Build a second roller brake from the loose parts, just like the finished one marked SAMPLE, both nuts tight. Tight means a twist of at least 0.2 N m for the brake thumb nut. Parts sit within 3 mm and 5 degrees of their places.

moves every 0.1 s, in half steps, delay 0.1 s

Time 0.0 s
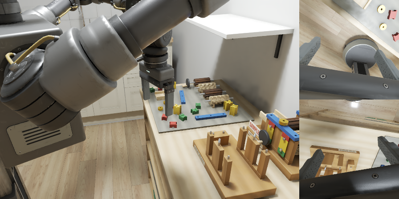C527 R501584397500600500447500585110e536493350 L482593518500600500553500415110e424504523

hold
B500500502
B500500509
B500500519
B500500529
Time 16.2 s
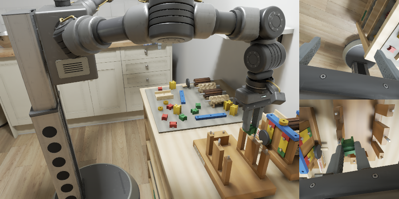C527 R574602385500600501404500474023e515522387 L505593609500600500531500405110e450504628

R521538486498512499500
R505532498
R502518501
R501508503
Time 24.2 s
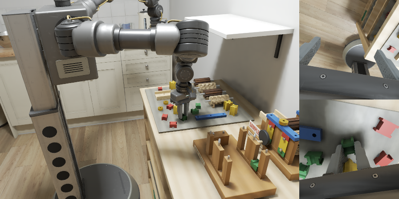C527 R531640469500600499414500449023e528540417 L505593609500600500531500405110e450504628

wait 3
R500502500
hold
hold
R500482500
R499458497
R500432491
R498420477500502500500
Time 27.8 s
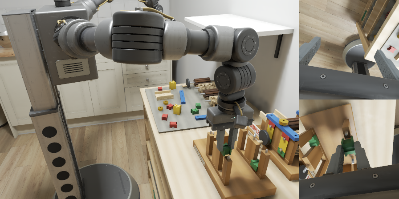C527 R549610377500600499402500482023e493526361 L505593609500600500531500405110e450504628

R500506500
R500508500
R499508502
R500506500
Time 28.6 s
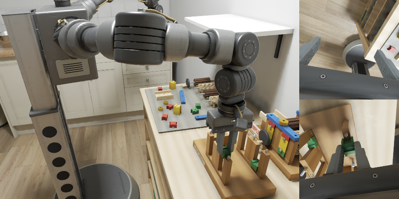C527 R549612377499600499402499482023e494526362 L505593609500600500531500405110e450504628

hold
hold
R500518500
R500536500
R500550500
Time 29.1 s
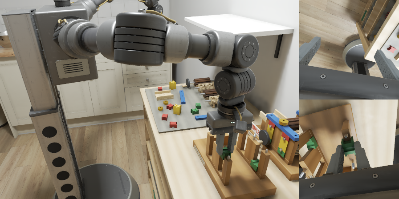C527 R549614377499600499402499482023e494527362 L505593609500600500531500405110e450504628

R500554500
R500556500e506530501
R500552500e506536501
R500540500
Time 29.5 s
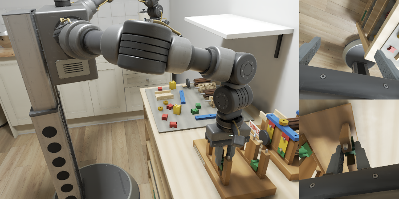C527 R549625377499600499402499482023e496531363 L505593609500600500531500405110e450504628

R500524500500500500510
R500510500500500500508
hold
hold
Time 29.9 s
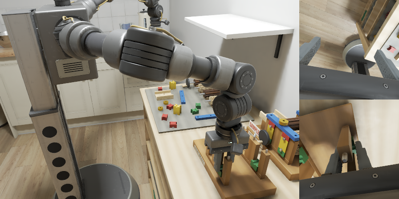C527 R549630377499600499402499482031e496535363 L505593609500600500531500405110e450504628

hold
hold
R499480502
R499454502
R500426500
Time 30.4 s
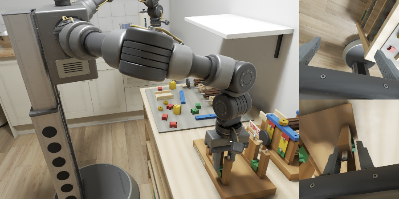C527 R549627377499600499402499482031e496534363 L505593609500600500531500405110e450504628

R497412501500500500509
R497406510500496500500
R497414523498490499500e495462502
R499440551495464497500e507462513
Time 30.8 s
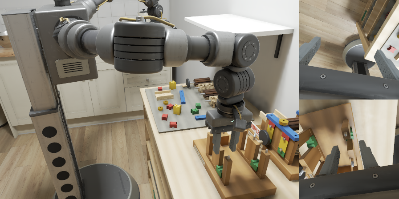C527 R549610378500600499402500481039e493530361 L505593609500600500531500405110e450504628

R498466575491440496500
R496486594489424495500
R497494604489420495500
R496502606490420493500
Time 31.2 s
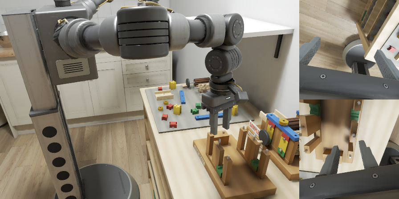C527 R548604393505600494418500443040e496524364 L505593609500600500531500405110e450504628

R496510607493420492500e535482538
R496518607496420491500e536486540
R496526610496420489500e538492544
R498534611497420487500
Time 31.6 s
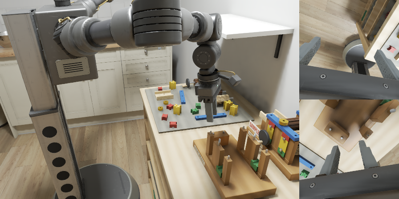C527 R548606414514599493459500409040e503520372 L505593609500600500531500405110e450504628

R497538613500420487500
R497540613501422489500
R495540614503430490500
R494540620502454492500e552510580
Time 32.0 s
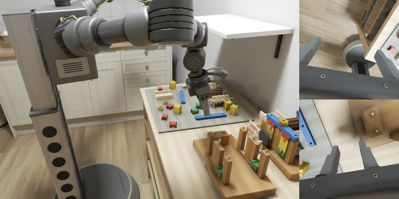C527 R547614436523597502512499401040e511522381 L505593609500600500531500405110e450504628

R493538626
R495536631
R492536632
R492536623
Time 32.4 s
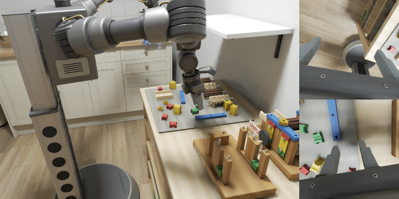C527 R546622464525597506526499403040e525525407 L505593609500600500531500405110e450504628

R491534612502500501500e530520618
R495536578
R496536543
R498526513
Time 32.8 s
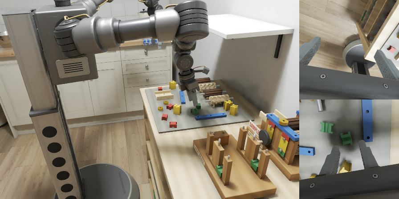C527 R544630481525597506526500403040e529530425 L505594609500600500531500405110e450504628

hold
R501500498
hold
hold
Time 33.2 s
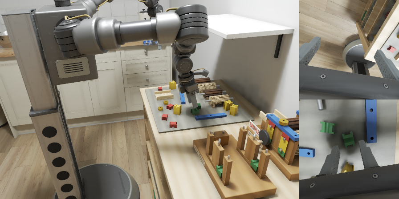C527 R544631481525597507526500403040e529531425 L505593609500600500531500405110e450504628

R504514502500498500500
R506530501
R508540502500498500500
R508538502
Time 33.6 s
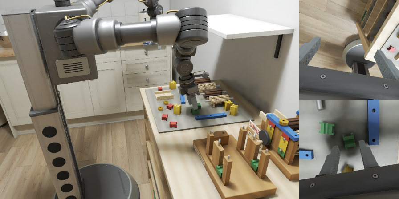C527 R545635482525597507527500404040e529533426 L505593609500600500531500405110e450504628

R508534502
R508530502
R506520501
hold
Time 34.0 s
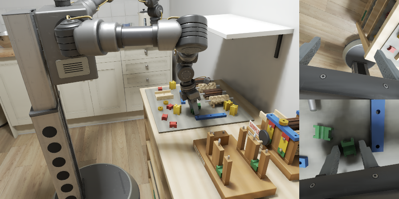C527 R547641482525597507527500404040e530538427 L505593609500600500531500405110e450504628

hold
R498498499500500500460
hold
R500500500
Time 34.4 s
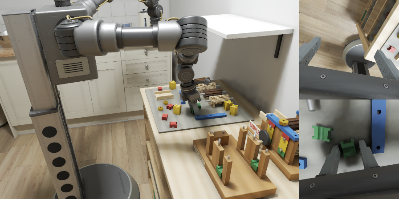C527 R547642482525597507527500404038e530539427 L505593609500600500531500405110e450504628

hold
hold
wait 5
R500484500
R499466497
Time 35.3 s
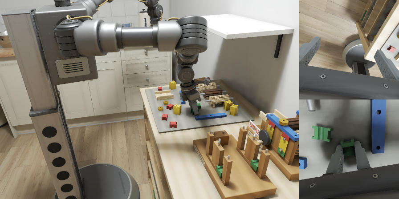C527 R547642482525597507527500404023e530539427 L505593609500600500531500405110e450504628

R494458481
R486464457
R478482427e487476431
R472498403e480488410
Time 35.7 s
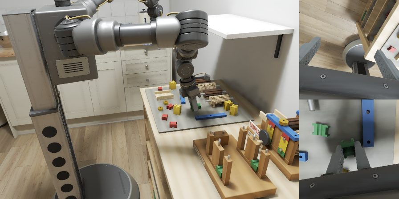C527 R545634477525597507527500404023e529535422 L505593609500600500531500405110e450504628

R470512400
R473518415
R483526449
R492532480
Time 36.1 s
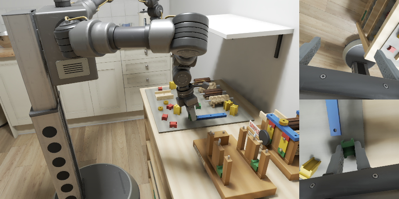C527 R540637459525597507527500404023e525534405 L505593608500600500531500405110e450505628

R499524497
hold
hold
hold
